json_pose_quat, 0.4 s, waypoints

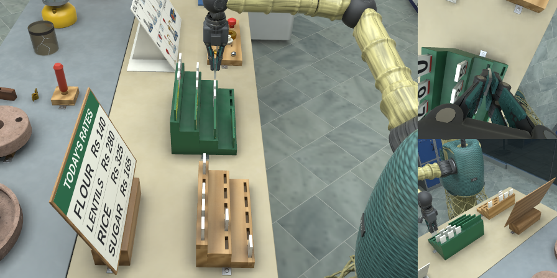R 693 -532 159, -1 1 -100, -98 -20 1, 6. Camera 459 763 1027, 14 -72 -68, -98 -21 2
{"arm": {"position": [0.693, -0.532, 0.159], "rotation": [0.002, 0.775, -0.632, -0.007], "gripper": 0.006}}

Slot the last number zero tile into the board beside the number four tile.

{"arm": {"position": [0.694, -0.533, 0.129], "rotation": [0.001, 0.775, -0.632, -0.004], "gripper": 0.000}}
